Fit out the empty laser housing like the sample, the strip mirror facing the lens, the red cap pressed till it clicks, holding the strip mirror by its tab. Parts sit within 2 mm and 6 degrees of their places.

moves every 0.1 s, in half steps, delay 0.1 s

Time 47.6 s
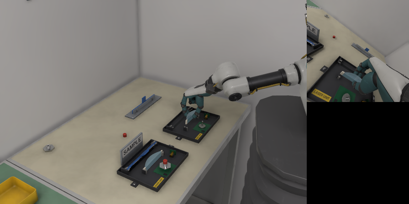C529 R533656508489599500416491554014t515530624i523560625m506560625r490543556l478541551e635591476

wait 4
R500502500
R499504502
R497504503498498499500
R497504501
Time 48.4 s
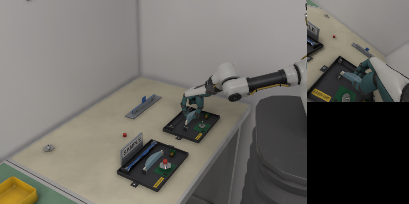C529 R533657509489599500416491554014t515530624i523560625m506560625r490543556l478541551e635591476

R498506499
R498508499
R498506499t499509497m500497499l500501500
R500502500
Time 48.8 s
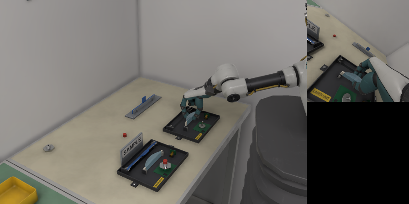C529 R533658509490599499416492553014t515530624i523560625m506560625r490543556l478541551e634593475

R500500500
R498502499503500499500
R499502497505500497500
R499502497
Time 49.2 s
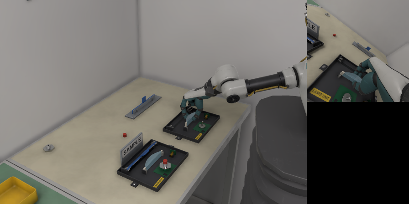C529 R533659509490599500416492553014t514531624i523560626m506560626r490543556l478542551e634594474

R499502497503500497500
R499502497503500497500
hold
hold
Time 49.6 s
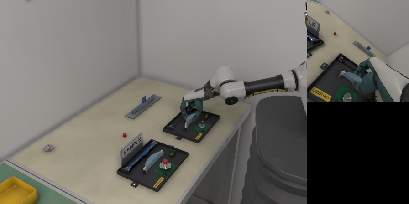C529 R533660509492600502415492553014t514531624i523560626m506560626r490543556l478542551e633596472

hold
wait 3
R499502497504500501500
R499506497506500500500t501508498i499495498
R499508496506500500500
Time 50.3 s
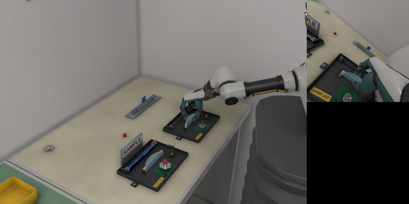C529 R533661509491600504416491553014t514531624i523560626m506560626r490543556l478542551e633597471

R499506496506500502500
R499504497506500502500
R499502497
hold
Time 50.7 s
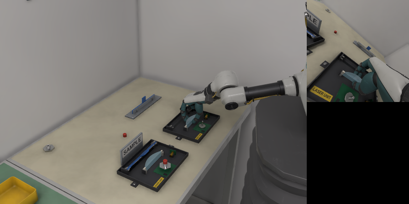C529 R533662509491599508416488552014t515531624i523560625m506560626r490543556l478542551e633599468

hold
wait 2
R501500498
hold
hold
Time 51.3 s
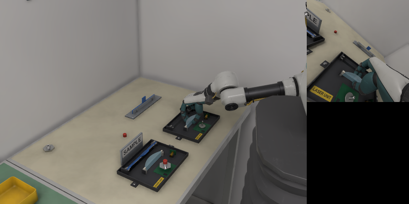C529 R533662509491599508416488552014t515531624i523560625m506560626r490543556l478542551e633599468

R498500499
hold
hold
Rt500506499i500496499m500497499
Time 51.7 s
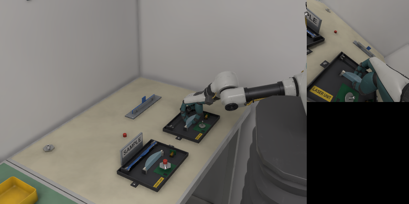C529 R533662509491599508416488552014t515531624i523560625m506560626r490543556l478542551e633599468

Rt500502500i500499500m500499500
Rt500499500i500501500m500501500
Rt500497500i500503500m500503500
Rt500495500i500504500m500505500
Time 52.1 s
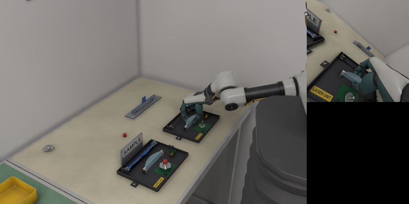C529 R533662509491599508416488552017t515529624i524561625m507561626r490543556l478542551e633599468

Rt500496500
Rt500499500i500504500m500505500r500499502l500499501
Rm500503500r500499504l501498503
Rl501498506
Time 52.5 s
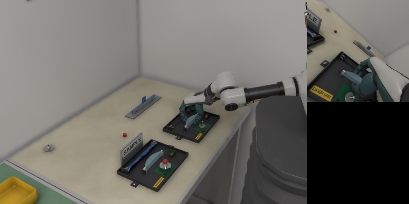C529 R533663509491599508416488552025t515526624i524565625m507566626r490542556l478542551e632599468

R499492497m500500499r500499506l500499503
R499484497t500505500i500495500m500494499r500499507l501499506
R498468499t501504499i500498499m500497499r500499505l501499503
R493454502502500501500t500504500i500496500m500496500l501499503
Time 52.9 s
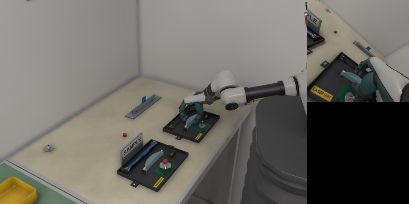C529 R533661509491599508416488552024t515527624i524566625m507567625r490541563l478540556e633599468

R479448512507500504500t500503500i500499500m500499500
R463448524516500509500t500501501r500500501
R447454534522500515500t500502500i500499500m500498500r500499500
R439466542522502515500t500499500m499500500r500500501
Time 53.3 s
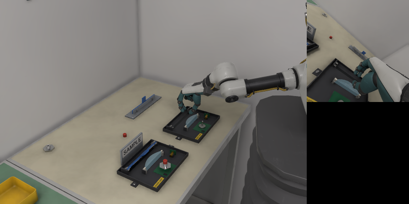C529 R528650513486598516416480551016t515532624i524563625m507563625r490540566l479539559e631596473

R427476552515502511500m500499500
R414480561508500507500t500499500
R411486564503500505500
R411492564
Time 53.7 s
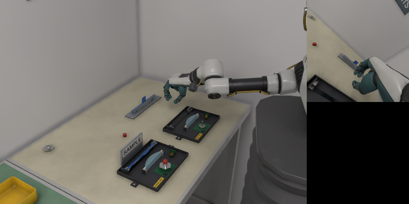C529 R512646525479595525419469549016t515531624i524562625m507562625r490540567l479539559e613604472

R418498560496500499500
R429500553492500493500
R444502543484500484500
R456502532477500478500
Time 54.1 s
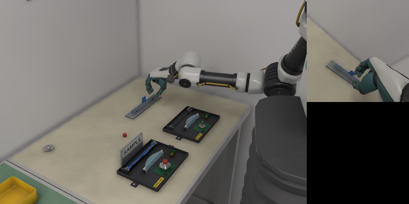C529 R496646538482596520418474551016t515531624i524562625m507562625r490540567l479539559e589603474

R467502523475500480500
R474502517478500483500
R481504513485500487500
R487504508492500491500
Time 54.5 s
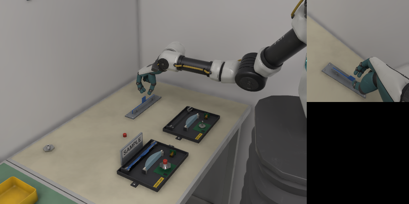C529 R489648543496600503416495553016t515531624i524562625m507562625r490540567l479539559e571596477

R492504504497500495500
R496504501
R500502500
R500500500
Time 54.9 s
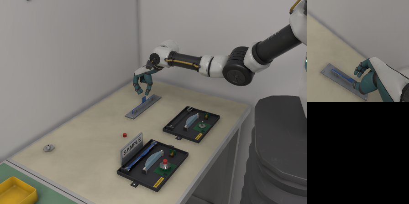C529 R487650544499600500415499553016t515531624i524562625m507562625r490540567l479539559e567593477

hold
hold
R503496497
hold
hold
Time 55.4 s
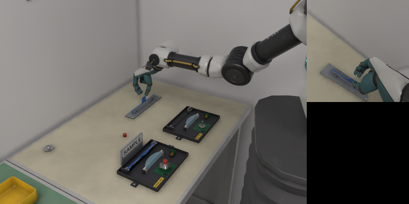C529 R487650544499600501415499553016t515531624i524562625m507562625r490540567l479539559e566593476

hold
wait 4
R503492497
R506492495
hold
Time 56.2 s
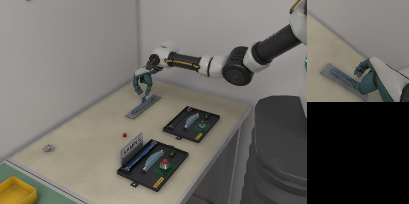C529 R488650544499600501415499553016t515531624i524562625m507562625r490540567l479539559e567594477

hold
hold
R501498498
R503502499
R503506497498502499500
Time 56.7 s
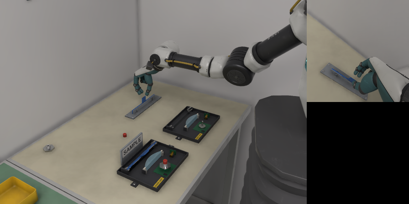C529 R488650544499600501415499553016t515531624i524562625m507562625r490540567l479539559e567594477

R503510497
R501512496
R501514496
R501512496
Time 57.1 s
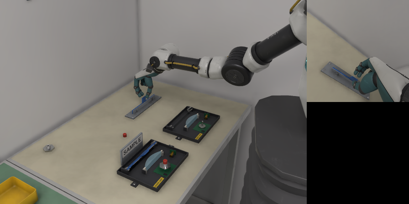C529 R488653544499600500416499554016t515531624i524562625m507562625r490540567l479539559e566593476

R503508497
R503504497
hold
R501498496
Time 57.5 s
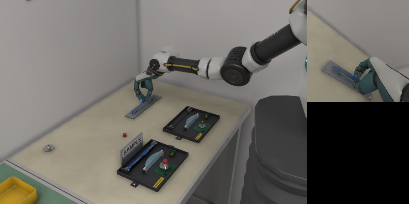C529 R488656544499600500416499554016t515531624i524562625m507562625r490540567l479539559e565593476

Rt500505500i500495500m500496500
hold
Ri500495500m500495500
Rt500504500i500495500m500495500
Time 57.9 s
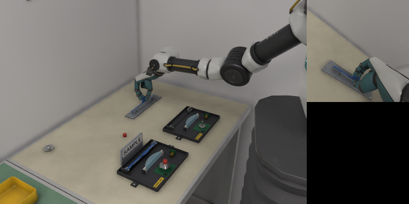C529 R488656544499600500416499554007t515535624i524557625m507558625r490540567l479539559e565593476

Rt500504500i500495500m500495500
Rt500504500i500495500m500495500
Rt500501500i500498500m499500500
R503490499t500505498i499498499m499499499r500500498l500500499
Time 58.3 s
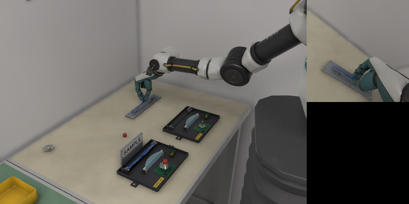C529 R488656544499600500416499554002t515537625i524554626m507554626r490540567l479539559e565593476

R503486499t501508497i499497498m499498498r500500497l500500497
R501480496l501500497
R501476496i499495499m500496499r500500497
R503472497i499495499r500500497l501501497
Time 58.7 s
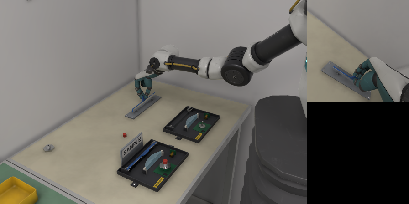C529 R488653544499600500416499554000t515539624i524554626m506554625r490540563l479539557e566594476

R503474497
R501482498t500507498m500496498r500500497
R501488498r500500497l500501498
hold
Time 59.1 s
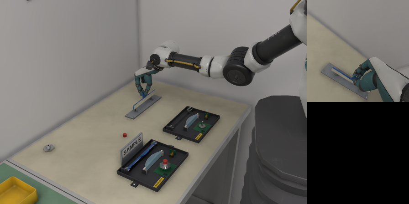C529 R488650544499600500416499554000t515538624i524553626m506553625r490540560l479540554e567594477

hold
Rr500501499l500501499
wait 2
R503490497r499501499
R506486495502500501500
R509480492503500503500
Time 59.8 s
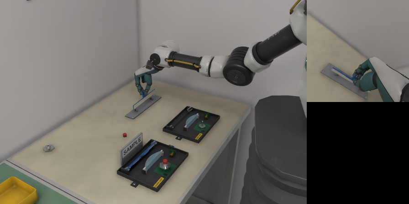C529 R488649544499600500416499554000t515538624i524553626m506553625r490541558l479541552e567594477

R514478488506500506500
R522478484511500512500
R530480478515500517500
R536480472523500522500
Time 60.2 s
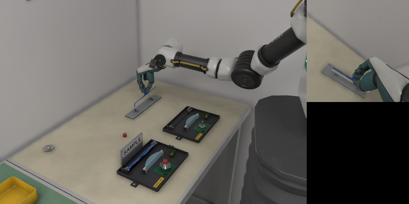C529 R491645542493600506416491554000t515538624i524553626m506553625r490542558l479541552e581599477

R542482465526500523500
R554484456524500518500
R564484449517500512500
R576486440509500505500
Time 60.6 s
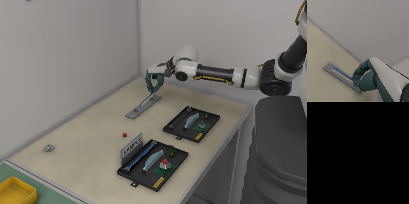C529 R501642535480595523419470550000t515538624i524553626m506553625r490542558l479541552e604604474

R582490438503500499500
R586496435
R586502435499500496500
R579508441
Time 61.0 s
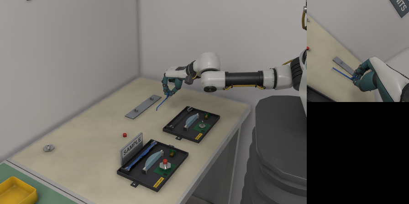C529 R518640522479594526419468550000t515538624i524553626m506553625r490542558l479541552e627596476

R571512449500500500500
R549512465502498507500
R528508477502498513500
R516506488502498513500
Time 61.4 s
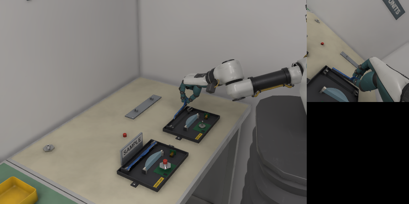C529 R531643512476593527420466549000t515538624i524553626m506553625r490542558l479541552e640587477

R511506491502498513500
R507504492503498511500
R505502491501498511500
R504502495501500511500
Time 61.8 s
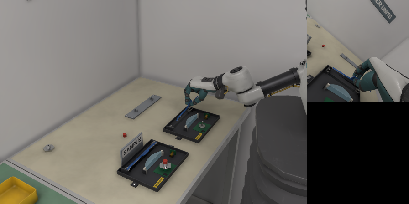C529 R533644510467590528423457547000t515538624i524553626m506553625r490542558l479541552e643584478

R504504495503500511500
R504502495503498511500
R504502495503498511500
R502502494502498513500
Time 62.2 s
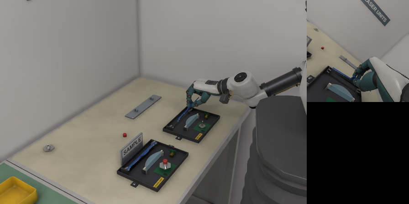C529 R534645510460587530426450545000t515538624i524553626m506553625r490542558l479541552e643582479

R502504492502500513500
R504504495504500514500
R504504493505498516500
R504504493505498516500
